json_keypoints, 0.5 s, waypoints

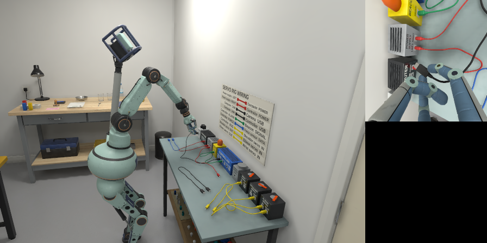R 531 91 140, 42 -20 -88, -80 37 -47, 21, tips 0 28 100, 15 3 146, -12 -1 142. Base. Camera -18 -1521 795, 25 91 -32, 97 -26 3
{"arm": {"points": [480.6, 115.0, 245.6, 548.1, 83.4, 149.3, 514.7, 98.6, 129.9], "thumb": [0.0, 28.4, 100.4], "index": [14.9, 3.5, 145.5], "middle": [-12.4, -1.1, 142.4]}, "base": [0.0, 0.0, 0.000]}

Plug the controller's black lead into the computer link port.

{"arm": {"points": [522.0, 176.4, 181.2, 583.0, 153.3, 79.7, 560.1, 160.5, 67.8], "thumb": [0.0, 28.3, 100.4], "index": [-3.1, -2.0, 136.6], "middle": [3.7, 1.2, 135.2]}}
